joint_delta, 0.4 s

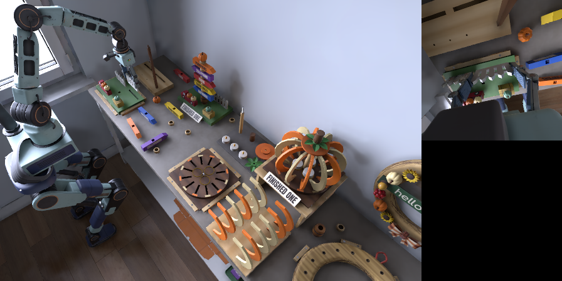R joints -34 26 -30 102 16 55 -3, 503 84 106, 1 1 -100, 0 -100 -1, 99. Torso joints 221. Base. Camera 90 -1091 1053, 39 49 -78, 77 -64 -1

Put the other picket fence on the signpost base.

R511500504544504460480488 B500500500
